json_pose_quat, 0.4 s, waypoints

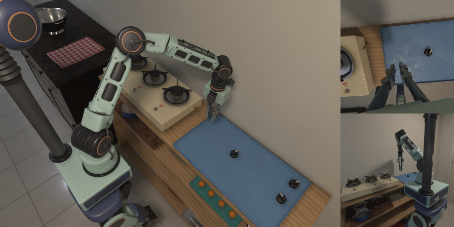R 536 -131 158, -1 0 -100, 18 -98 0, 15. Base. Camera -72 -527 980, 43 49 -76, 75 -66 1
{"arm": {"position": [0.536, -0.131, 0.158], "rotation": [0.001, -0.996, -0.089, 0.006], "gripper": 0.015}, "base": [0.000, 0.000, 0.000]}

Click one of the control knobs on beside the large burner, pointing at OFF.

{"arm": {"position": [0.545, -0.272, 0.087], "rotation": [0.000, -0.995, 0.104, 0.003], "gripper": 0.026}}
